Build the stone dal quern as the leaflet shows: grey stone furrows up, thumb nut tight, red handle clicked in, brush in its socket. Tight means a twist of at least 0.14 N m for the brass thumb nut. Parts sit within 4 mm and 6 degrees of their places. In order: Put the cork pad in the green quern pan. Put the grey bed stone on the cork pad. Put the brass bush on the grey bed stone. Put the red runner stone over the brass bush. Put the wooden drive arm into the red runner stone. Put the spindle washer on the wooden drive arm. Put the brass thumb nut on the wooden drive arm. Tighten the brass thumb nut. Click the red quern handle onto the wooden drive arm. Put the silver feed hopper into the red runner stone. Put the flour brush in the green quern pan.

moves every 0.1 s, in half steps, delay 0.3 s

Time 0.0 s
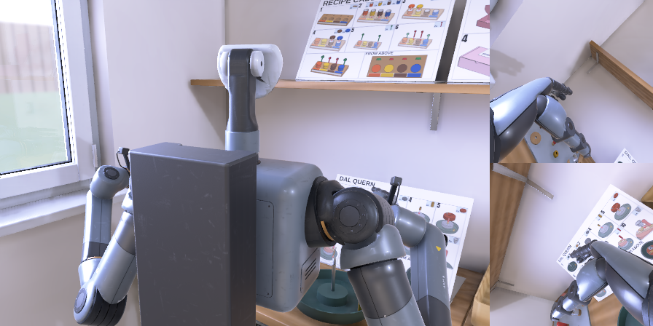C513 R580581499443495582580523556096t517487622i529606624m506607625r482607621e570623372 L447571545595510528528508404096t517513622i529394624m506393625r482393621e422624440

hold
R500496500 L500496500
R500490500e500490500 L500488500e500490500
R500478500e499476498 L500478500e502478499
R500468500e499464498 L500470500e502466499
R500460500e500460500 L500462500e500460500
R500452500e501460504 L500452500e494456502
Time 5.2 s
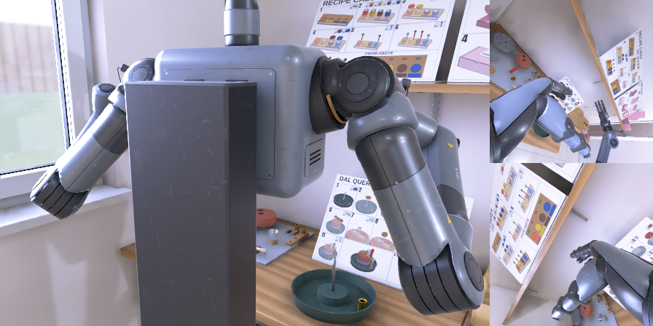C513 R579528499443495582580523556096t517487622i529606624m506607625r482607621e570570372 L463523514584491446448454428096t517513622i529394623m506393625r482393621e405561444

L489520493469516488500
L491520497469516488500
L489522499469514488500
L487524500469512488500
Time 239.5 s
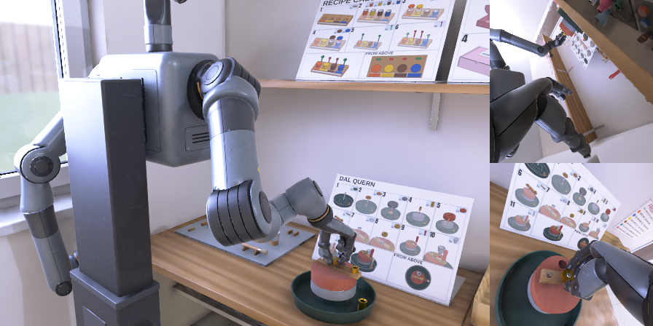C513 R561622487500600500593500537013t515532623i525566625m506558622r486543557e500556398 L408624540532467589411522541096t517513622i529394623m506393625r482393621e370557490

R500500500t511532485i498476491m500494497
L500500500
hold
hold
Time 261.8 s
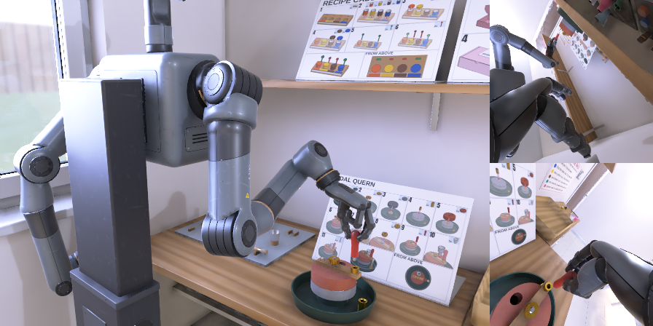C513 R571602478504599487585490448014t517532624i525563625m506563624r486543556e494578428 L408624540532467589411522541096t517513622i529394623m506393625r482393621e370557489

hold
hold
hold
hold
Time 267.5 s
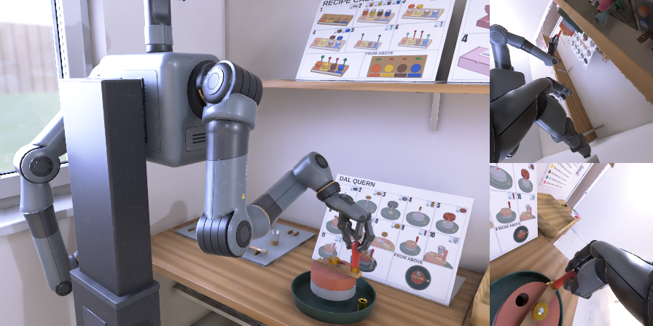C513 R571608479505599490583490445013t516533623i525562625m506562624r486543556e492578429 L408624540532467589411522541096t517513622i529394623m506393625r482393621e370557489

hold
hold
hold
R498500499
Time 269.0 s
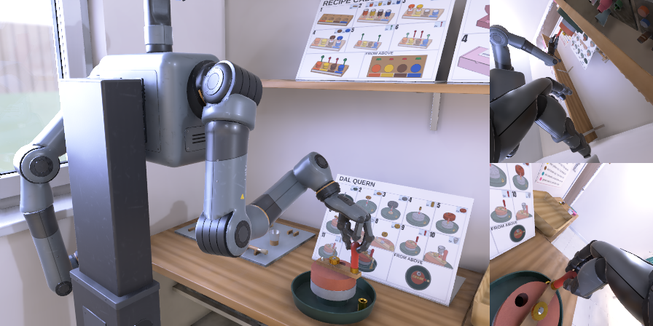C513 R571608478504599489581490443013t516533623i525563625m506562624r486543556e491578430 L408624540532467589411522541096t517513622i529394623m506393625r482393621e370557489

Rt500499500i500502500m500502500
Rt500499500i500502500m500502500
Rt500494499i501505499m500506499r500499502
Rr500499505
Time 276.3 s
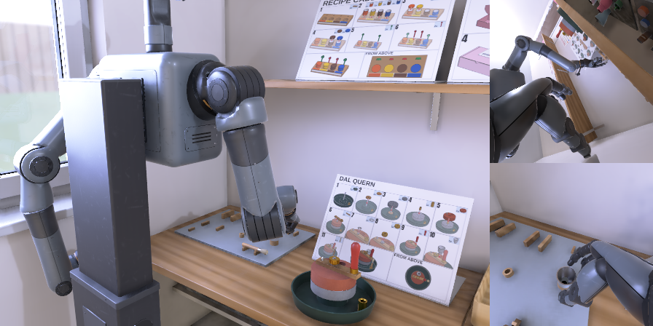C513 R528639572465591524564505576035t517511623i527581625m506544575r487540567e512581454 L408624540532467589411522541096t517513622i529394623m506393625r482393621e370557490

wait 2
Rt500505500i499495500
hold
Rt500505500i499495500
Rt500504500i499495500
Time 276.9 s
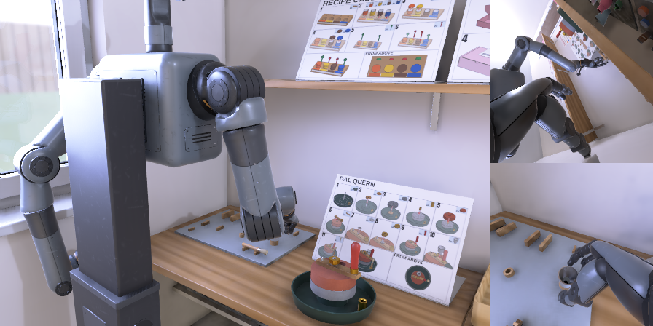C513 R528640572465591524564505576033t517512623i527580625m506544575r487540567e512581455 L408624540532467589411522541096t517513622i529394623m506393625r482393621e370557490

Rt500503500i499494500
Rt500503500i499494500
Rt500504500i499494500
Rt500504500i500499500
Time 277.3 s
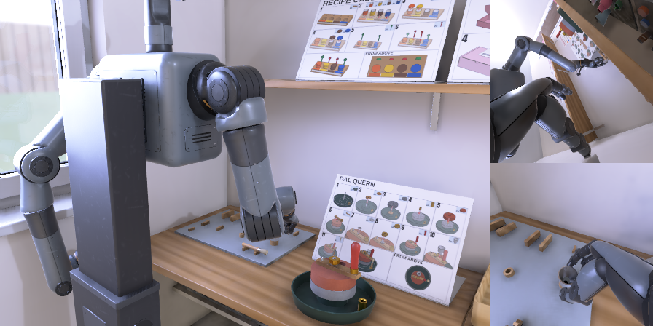C513 R528640572465591524564505576024t517518623i526573625m506544575r487540567e512581455 L408624540532467589411522541096t517513622i529394623m506393625r482393621e370557490

Rt500499500i500498499
Rt500503499i499493498m500500499r500500499
Rt501507499i499489498m500500497r500500497
Rt501511498i499489497
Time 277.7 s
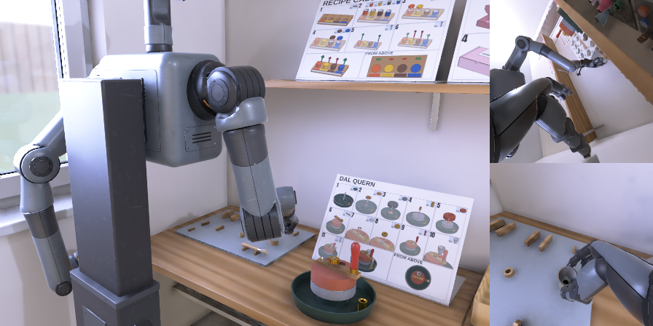C513 R528640572465591524564505576021t517520624i526571625m506544575r487540567e512581455 L408624540532467589411522541096t517513622i529394623m506393625r482393621e370557490

Ri499490498m500500497r500500497
Rt501511498i499489497m500500497r500500497
Rm500500497r500500497
Rt502510499m500500497r500500497
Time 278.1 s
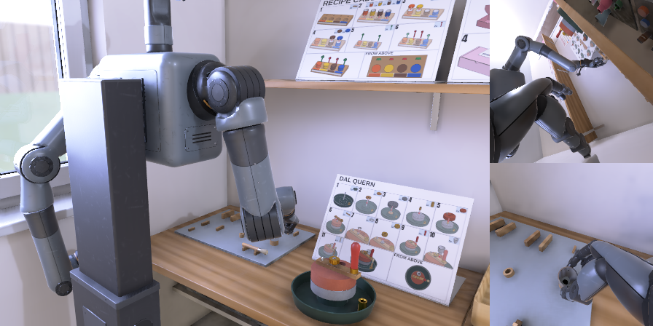C513 R528640572465591524564505576019t516520623i525568625m506544572r487540564e512581455 L408624540532467589411522541096t517513622i529394623m506393625r482393621e370557490

Rm500500497r500500497
R500492500
R500478500m500500497r500501498e511498495
R503460495
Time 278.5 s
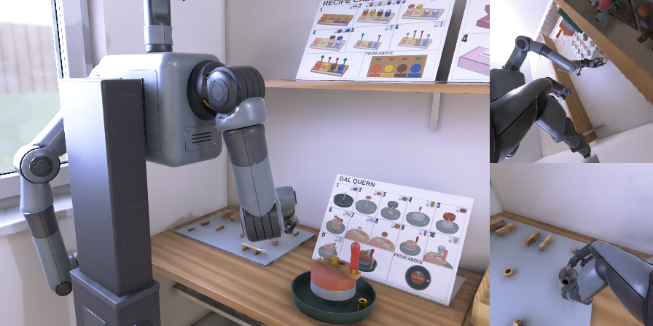C513 R528640572465591524564505576019t516520623i525568625m506544568r487540560e512581455 L408624540532467589411522541096t517513622i529394623m506393625r482393621e370557490

R505446489
R513448478500492500500m500501498r500501498
R526462459500480500500
R536472442497472501500
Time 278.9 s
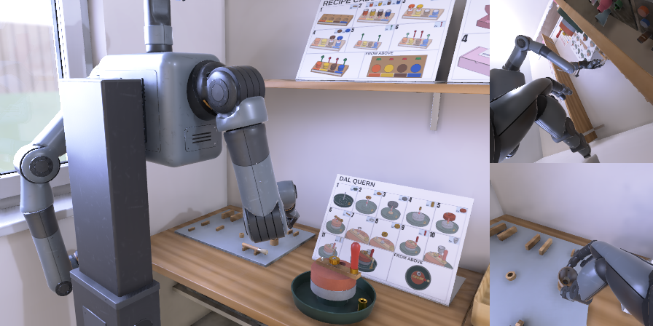C513 R529632571465591524564505576019t516520624i525568625m506544565r487541558e514580452 L408624540532467589411522541096t517513622i529394623m506393625r482393621e370557490

R546476427496466502500
R550476418498464503500
R551474416499464502500
R549476415499462502500
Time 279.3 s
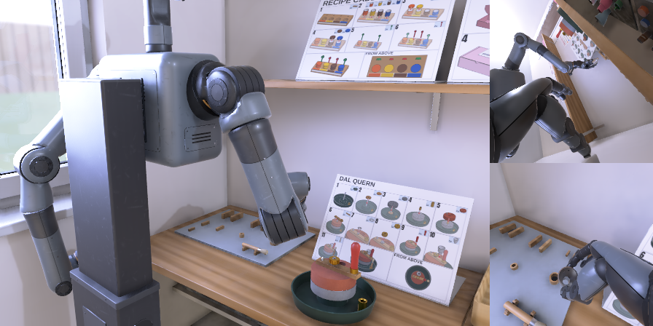C513 R536625558461591515549506587020t516520624i525568625m506545563r487542556e527574441 L408624540532467589411522541096t517513622i529394623m506393625r482393621e370557490

R551476416499462502500
R553476417496464502500
R551476416496464502500
R551476416499464502500
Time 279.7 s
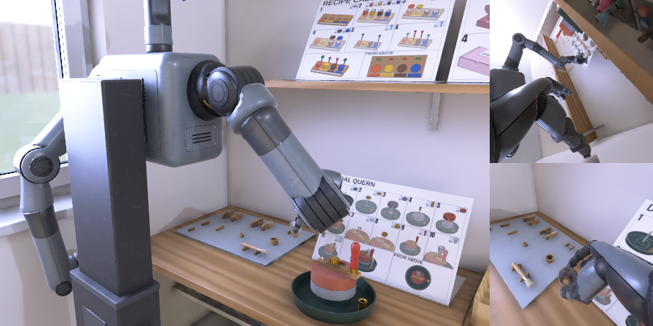C513 R546620539458591504524507597020t516520624i525568625m506545563r487542556e542559428 L408624540532467589411522541096t517513622i529394623m506393625r482393621e370557490

R551474416499464502500t503511498i499490498r500501500
R551474416498464503500
R551476416496464502500
R548480421496464502500
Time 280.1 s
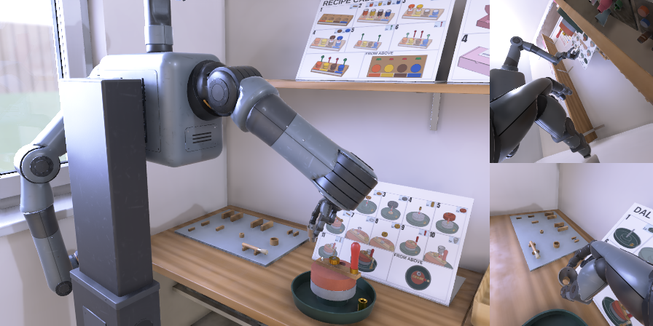C513 R557615521459591491497509600020t516520624i525568625m506545563r487542556e549546421 L408624540532467589411522541096t517513622i529394623m506393625r482393621e370557490

R540484433498466503500
R529496445499472502500
R518514454497484501500
R508526464
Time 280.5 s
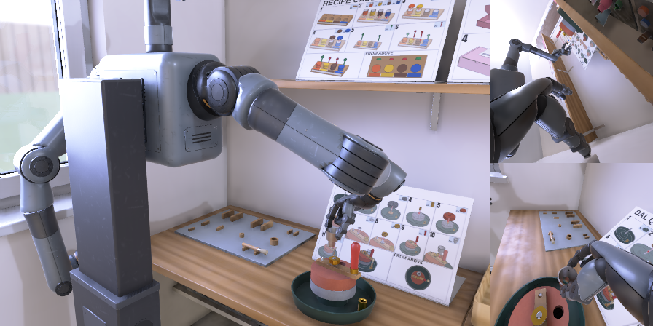C513 R567611503461590479471510595020t517521623i525569625m506545563r486543556e552540418 L408624540532467589411522541096t517513622i529394623m506393625r482393621e370557490

R499530477
R495522489
R497510498
hold
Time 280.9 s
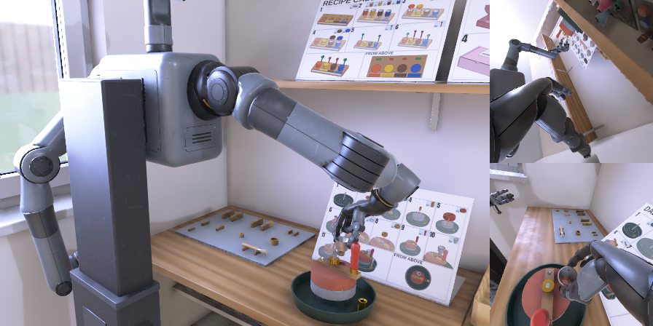C513 R569615495462589476465511593020t517521623i525569625m506545563r486543556e551540417 L408624540532467589411522541096t517513622i529394623m506393625r482393621e370557489

hold
hold
hold
hold
hold
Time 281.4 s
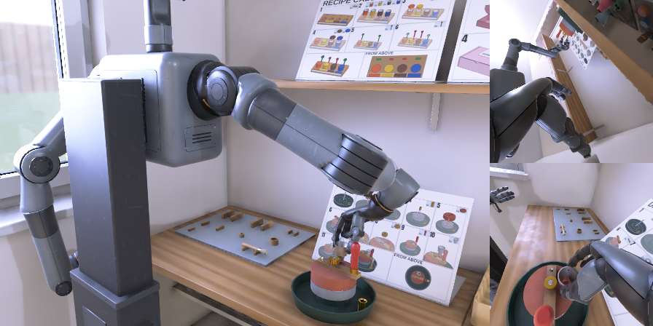C513 R568616495463589475465511593020t517521623i525569625m506545563r486543556e551540417 L408624540532467589411522541096t517513622i529394623m506393625r482393621e370557489

R500502500499500497500
R502506501498500492500
R502508501496500488500
R500510500498500489500
R500512500499500494500
R500512500
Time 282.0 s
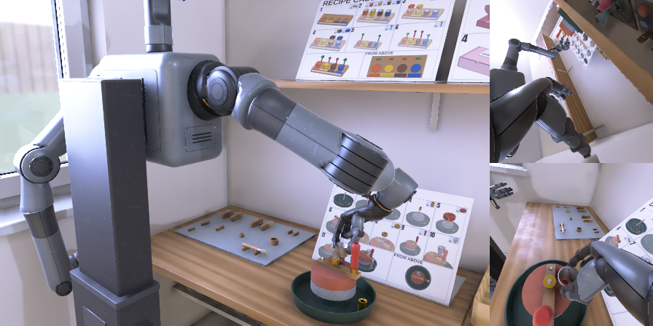C513 R569618495467591474465514593020t517521623i525569625m506545563r486543556e551540417 L408624540532467589411522541096t517513622i529394623m506393625r482393621e370557490

R500510500
R500510500
R500512500
R500512500
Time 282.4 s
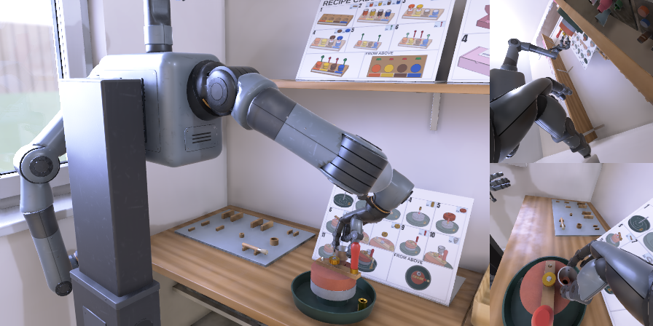C513 R569620495469592474466515593020t517521623i525569625m506545563r486543556e551541417 L408624540532467589411522541096t517513622i529394623m506393625r482393621e370557489

R500510500
R500510500
R500510500
R500508500
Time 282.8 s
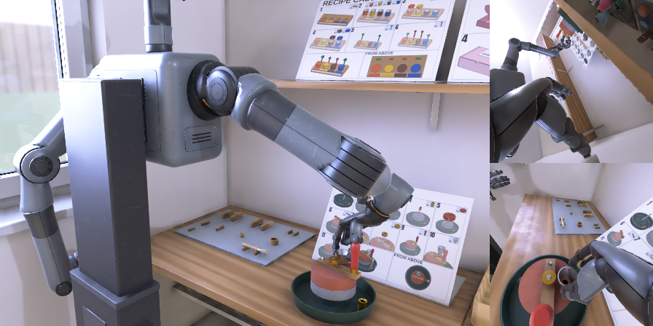C513 R569623495469592474466515593020t517521623i525569625m506545563r486543556e550542418 L408624540532467589411522541096t517513622i529394623m506393625r482393621e370557489

R500504500
hold
hold
Rt500506499i499494498
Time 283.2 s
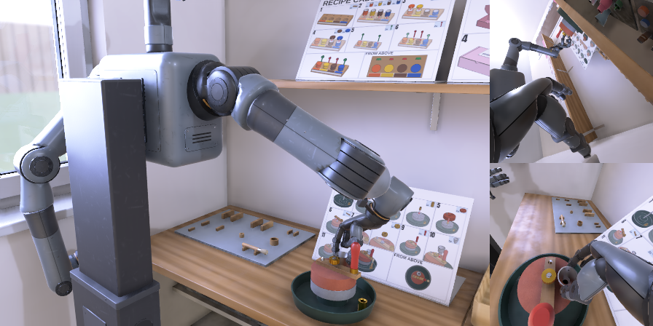C513 R569624495469592474466515593020t517521623i525569625m506545563r486543556e550543418 L408624540532467589411522541096t517513622i529394623m506393625r482393621e370557489

Rt500501500i500499500
Rt500499500i500501500
Rt500499500i500502500
Rt500498500i500502500
Rt500497500i500503500
Rt501494500i501507500m500499504r500499503
Rt500497500m500499507r500498506
Rt500499500m500498507r500497507
Rt500501500i500501500m500500506r500499506
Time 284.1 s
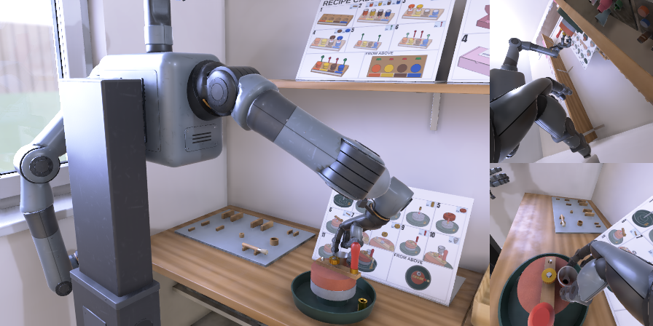C513 R569624495469592474466515593027t517516623i526574625m506545564r486542557e550543418 L408624540532467589411522541096t517513622i529394623m506393625r482393621e370557489

Rm500500504r500500504
Rm500501503
R499492502r500500502
R495478504m500500501r500500501
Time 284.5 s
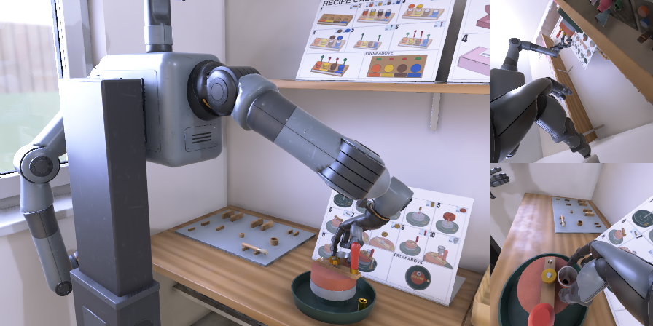C513 R569624495470592474466515593029t517515623i526578625m506543573r487540565e550543418 L408624540532467589411522541096t517513622i529394623m506393625r482393621e370557489

R489468509500498500500
R480466518503494499500
R476474525506488499500
R473486525511480498500
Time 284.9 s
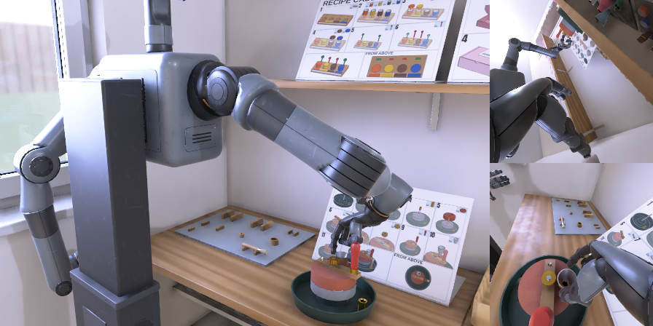C513 R568620496470592474465515592029t517515623i526578625m506544575r487540567e550541417 L408624540532467589411522541096t517513622i529394623m506393625r482393621e370557490

R470496526514472497500
R467500530515470496500
R464502534515470496500
R462502534517468497500
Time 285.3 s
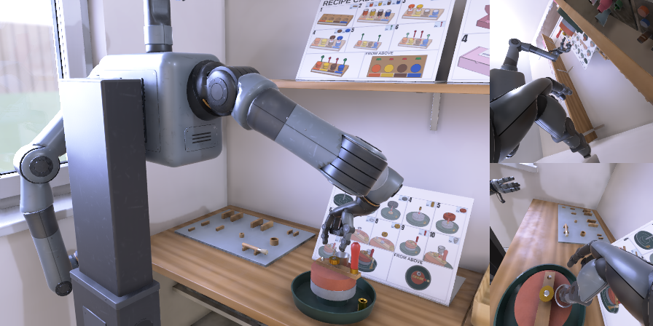C513 R562617502475594477452509587029t517515623i526578625m506544575r487540567e551542418 L408624540532467589411522541096t517513622i529394623m506393625r482393621e370557490

R463502535517468497500
R462502534515470496500
R463502535515470496500
R462504534517468497500
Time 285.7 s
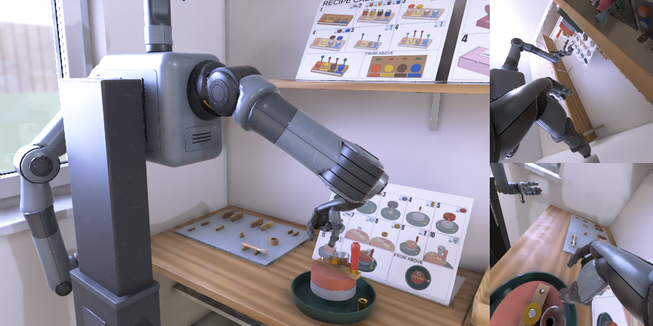C513 R554617509483597483433501574029t517515623i526578625m506544575r487540567e551546423 L408624540532467589411522541096t517513622i529394623m506393625r482393621e370557489

R463504533517468497500
R464506534515470496500
R464508534515470496500
R464508534517470497500
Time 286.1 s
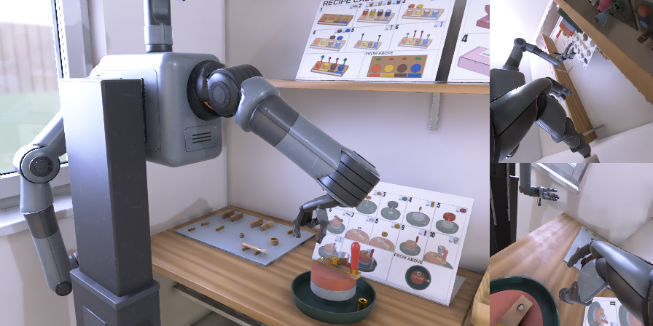C513 R546618517488599492417495556029t517515623i526578625m506544575r487540567e551550428 L408624540532467589411522541096t517513622i529394623m506393625r482393621e370557489

R464508534517470497500
R463510533515468496500
R463512533515470496500
R464512534517470497500
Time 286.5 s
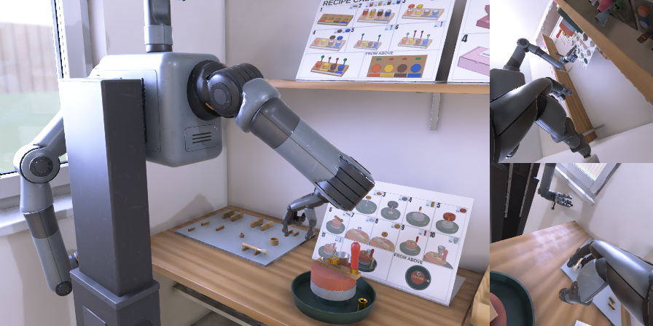C513 R539620525492600502406492534029t517515623i526578625m506544575r487540567e551555435 L408624540532467589411522541096t517513622i529394623m506393625r482393621e370557489

R464514534517470497500
R464514534516468494500
R464514534516468494500
R464514534517470497500
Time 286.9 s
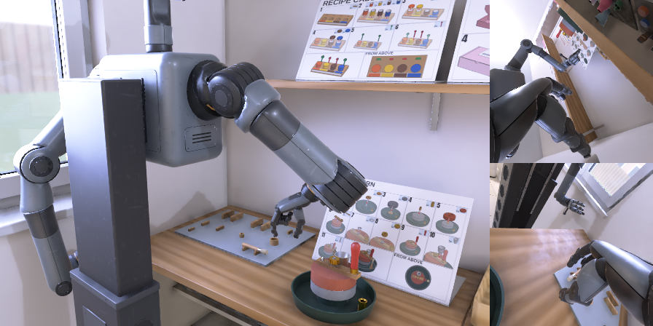C513 R531623533493599512401492510029t517515623i526578625m506544575r487540567e550558443 L408624540532467589411522541096t517513622i529394623m506393625r482393621e370557489

R464516534517470497500
R464516534515470496500
R466516535515470496500
R467518533515470496500
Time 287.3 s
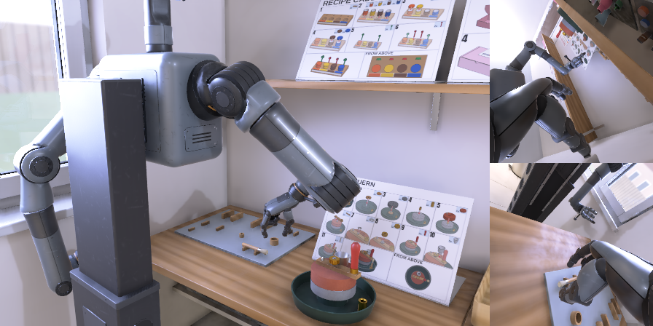C513 R523626541492597523401495486029t517515623i526578625m506544575r487540567e549561451 L408624540532467589411522541096t517513622i529394623m506393625r482393621e370557489

R466518532517470497500
R464518534517468497500
R466518532515470496500
R467516533515472496500
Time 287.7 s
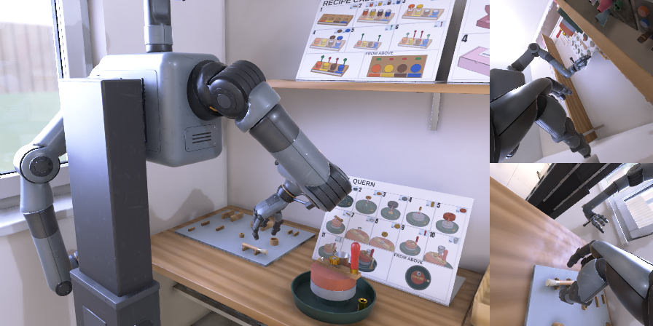C513 R515630548488594532407501463029t517515623i526578625m506544575r487540567e546563461 L408624540532467589411522541096t517513622i529394623m506393625r482393621e370557489

R469516530515474496500
R476514525512478496500
R480510518509482497500
R487508515507488497500
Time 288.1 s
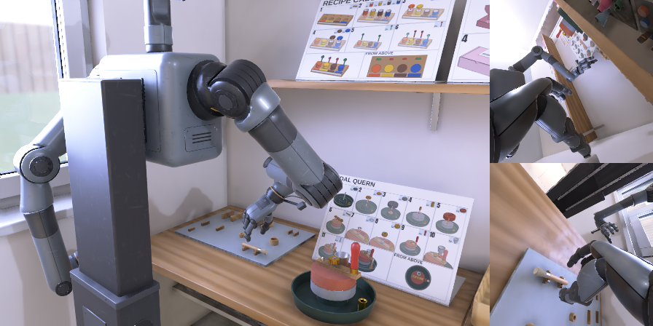C513 R508634556483590539418509444029t517515623i526578625m506544575r487540567e543564470 L408624540532467589411522541096t517513622i529394623m506393625r482393621e370557489

R492506509504492501500
R498502503
hold
hold
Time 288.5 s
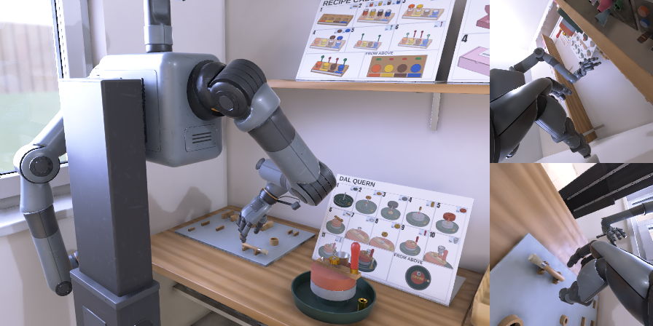C513 R504636559480589542424513436029t517515623i526578625m506544575r487540567e542565474 L408624540532467589411522541096t517513622i529394623m506393625r482393621e370557489

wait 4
R501508496t500505500i500495500
R503518492t500510500
R506524492t500505500i500494500
R507524490t500504500i500494500
